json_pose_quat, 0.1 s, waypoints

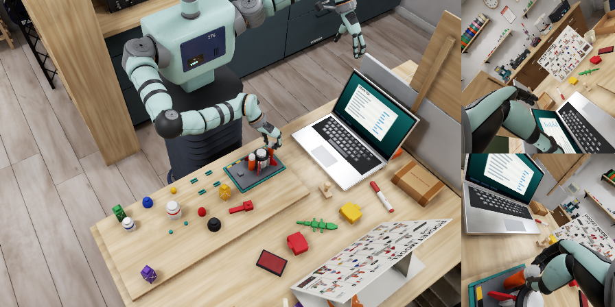R 435 57 128, 2 1 -100, 88 48 2, 16, tips 12 23 105, 17 52 105, 3 49 104. L 438 340 440, 0 0 -100, -100 0 0, 81, tips 13 10 103, 18 -89 104, 3 -90 105. Base. Camera 1097 -550 1254, -51 32 -80, 56 83 -2
{"right": {"position": [0.435, 0.057, 0.128], "rotation": [0.004, 0.509, 0.861, 0.011], "gripper": 0.016, "thumb": [0.012, 0.023, 0.105], "index": [0.017, 0.052, 0.105], "middle": [0.003, 0.049, 0.104]}, "left": {"position": [0.438, 0.340, 0.440], "rotation": [0.001, 0.707, -0.707, -0.001], "gripper": 0.081, "thumb": [0.013, 0.010, 0.103], "index": [0.018, -0.089, 0.104], "middle": [0.003, -0.090, 0.105]}, "base": [0.000, 0.000, 0.000]}

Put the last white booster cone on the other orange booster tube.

{"right": {"position": [0.434, 0.056, 0.126], "gripper": 0.001, "thumb": [0.013, 0.033, 0.102], "index": [0.017, 0.044, 0.102], "middle": [0.003, 0.047, 0.104]}, "left": {"rotation": [0.000, 0.707, -0.707, 0.000]}, "base": [0.000, 0.001, -0.001]}
